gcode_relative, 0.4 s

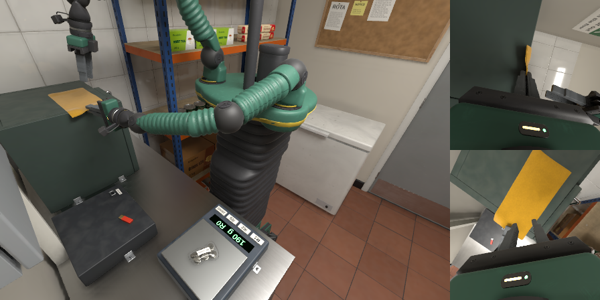R 536 -413 503, 16 -15 -98, -67 -75 0, 36. L 574 -352 401, 25 -97 -3, 1 -3 100, 3. Base. Camera 779 517 742, -62 -53 -58, -67 74 4

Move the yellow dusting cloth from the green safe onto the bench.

T2 G91 G1 X-6.1 Y47.2 Z21.1 A7.8 B-0.4 C-0.4 S0.1
